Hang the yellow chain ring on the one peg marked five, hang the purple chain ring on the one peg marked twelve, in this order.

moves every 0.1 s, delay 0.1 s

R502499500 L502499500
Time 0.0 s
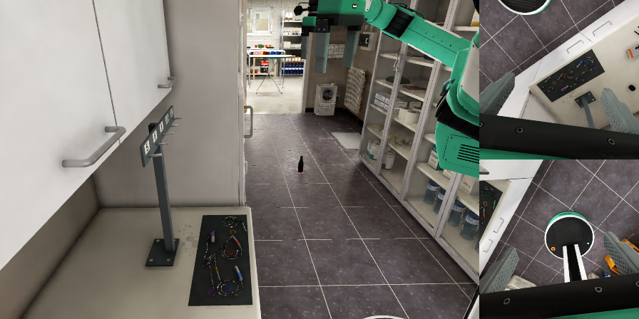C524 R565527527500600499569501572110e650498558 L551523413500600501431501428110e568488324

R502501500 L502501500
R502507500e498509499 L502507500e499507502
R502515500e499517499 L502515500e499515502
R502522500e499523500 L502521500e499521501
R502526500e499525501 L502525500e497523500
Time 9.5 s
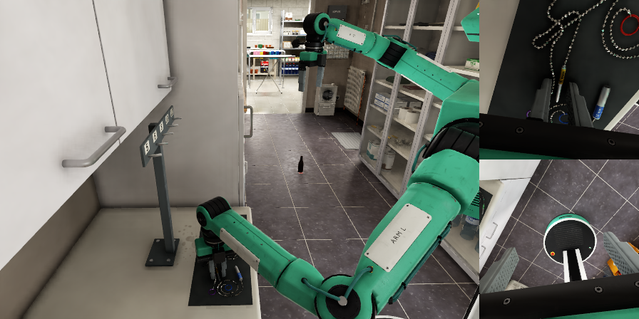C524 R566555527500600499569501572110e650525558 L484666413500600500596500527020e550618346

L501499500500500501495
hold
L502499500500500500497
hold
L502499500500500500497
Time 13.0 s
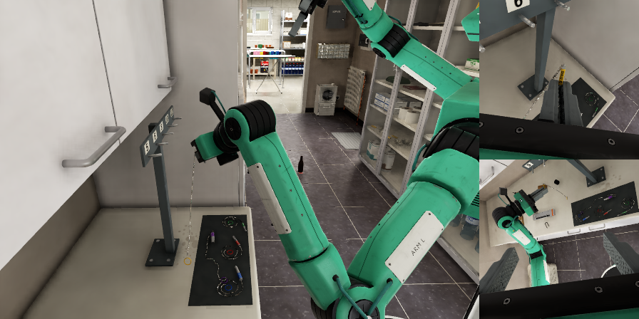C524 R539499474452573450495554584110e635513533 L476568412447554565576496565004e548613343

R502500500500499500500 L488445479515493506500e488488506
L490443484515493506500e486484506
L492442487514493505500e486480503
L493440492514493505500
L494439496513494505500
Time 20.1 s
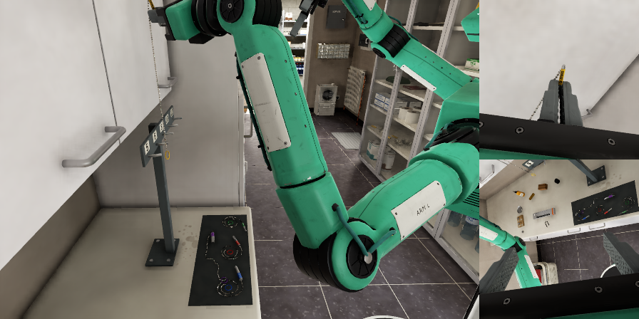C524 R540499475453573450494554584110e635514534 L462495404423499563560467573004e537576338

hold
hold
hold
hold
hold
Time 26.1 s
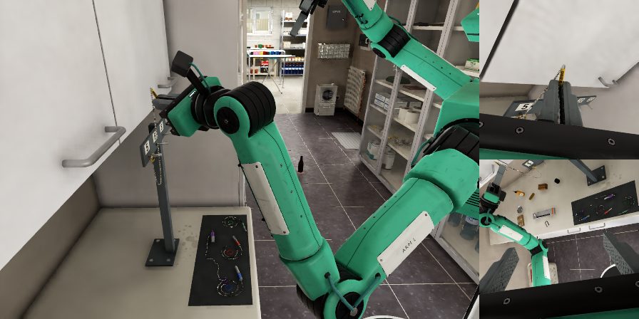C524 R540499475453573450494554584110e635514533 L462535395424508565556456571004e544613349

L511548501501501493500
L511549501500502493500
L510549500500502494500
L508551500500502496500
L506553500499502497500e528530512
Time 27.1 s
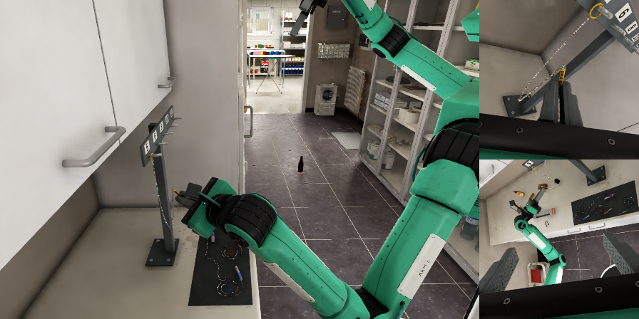C524 R540499475453573450494554584110e635514533 L466590395430520569553449568004e570645359

L491553504498502500500
L490553505498502500500
L489554505497502500500
L489553505497502500500e506506511
L490551505498502500500e503506512
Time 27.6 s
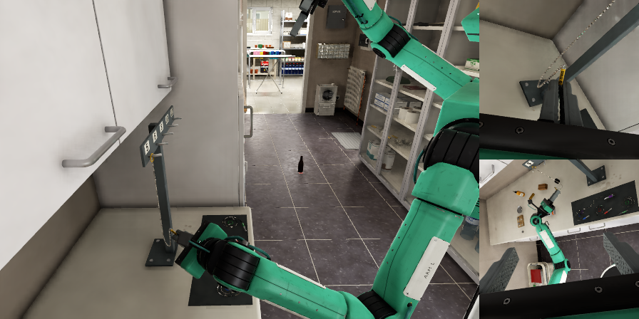C524 R540499475453573450494554584110e635514533 L460619398433523570555453568004e579651363

L491547505498502500500e501504511
L492543504498502500500
L493535504
L495529503499501500500
L497520502499501500500
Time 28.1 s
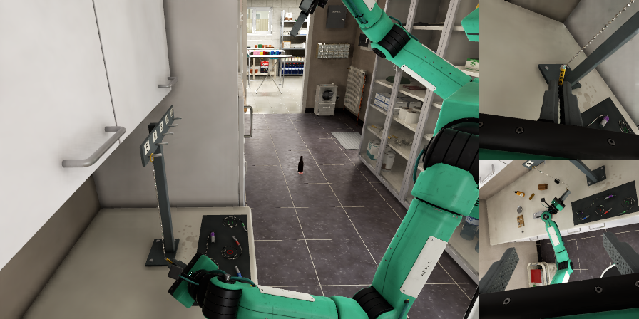C524 R540499475453573450494554584110e635513533 L455643400435525572558455568004e580653368

L498513501
L500505501499500500500
hold
hold
hold
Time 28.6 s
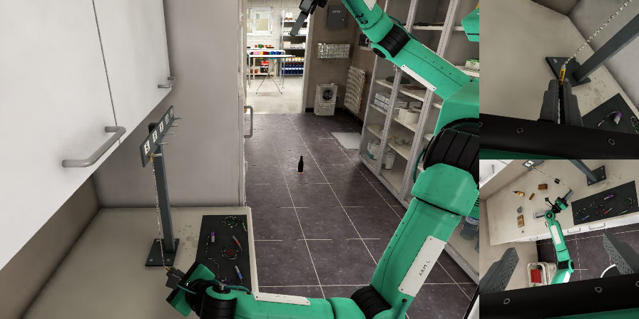C524 R540499475453573450494554584110e635513533 L453650401436526572558456568004e580653369

L501499500
hold
hold
hold
hold
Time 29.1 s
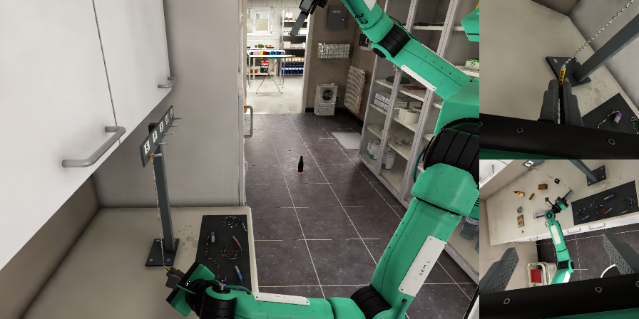C524 R540499475453573450494554584110e635513533 L453650401436526572558456568004e580653369

hold
hold
hold
hold
L502499500500500500510
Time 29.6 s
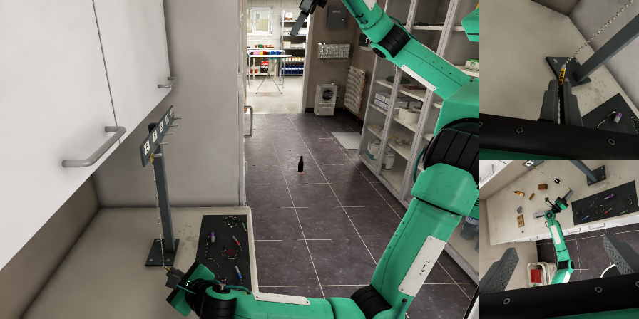C524 R540499475453573450494554584110e635513533 L453650401436526572558456568004e580653369

L502500500500500500516
hold
L501499500500500500509
hold
L502498499
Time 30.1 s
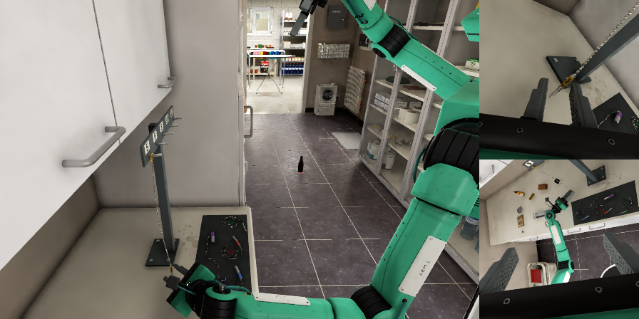C524 R540499475453573450494554584110e635513533 L453650401436527572558456568029e580653369

L507496494
L513493486e508502496
L521490477
L527487471500500501500
L526488472
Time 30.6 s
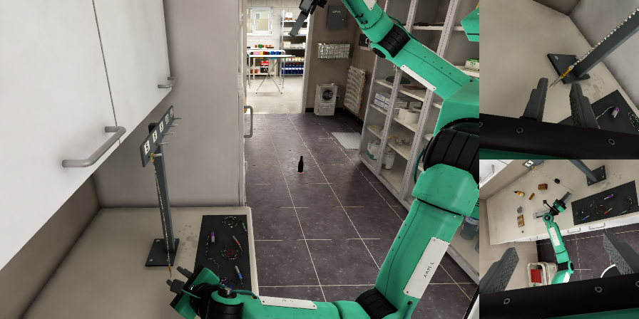C524 R540499475453573450494554584110e635513533 L457648396436527572558456568029e584654366

L521490478
L512494489
L505497497
hold
hold
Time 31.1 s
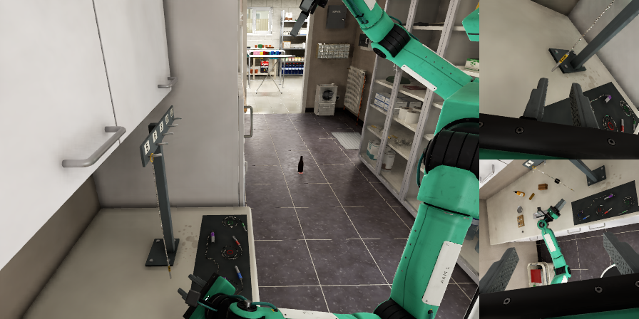C524 R540499475453573450494554584110e635513533 L466645387436526572558456568029e591654360

hold
hold
L501498499
L500498499
hold
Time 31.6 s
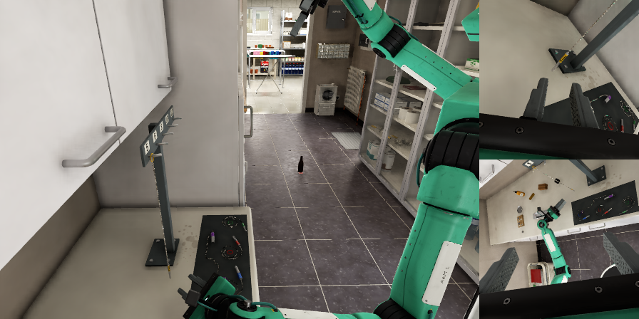C524 R540499474453573450494554584110e635513533 L466645386436526572558456568029e591654360

hold
hold
hold
hold
hold
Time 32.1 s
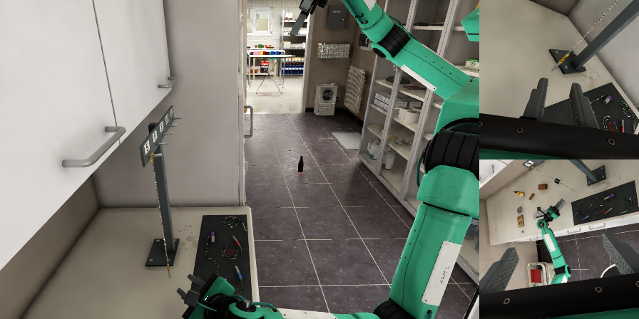C524 R540499475453573450494554584110e635513533 L466645386436526572558456568029e590654360

hold
hold
hold
hold
L507496504497503499500e498499499
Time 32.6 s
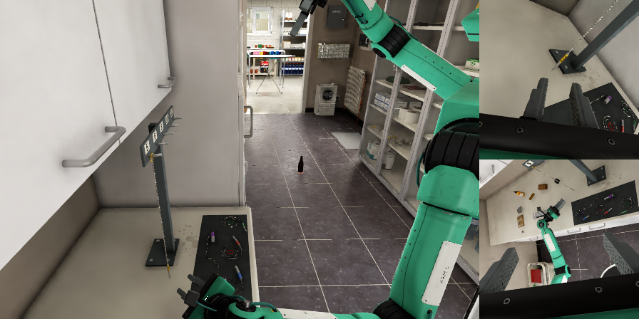C524 R540499475453573450494554584110e635513533 L465645386436526572558456568029e590654360

L513493509494505498503
L520489513490508497500
L525487516487510496500
L528485517486512495500
L529484518486513495503
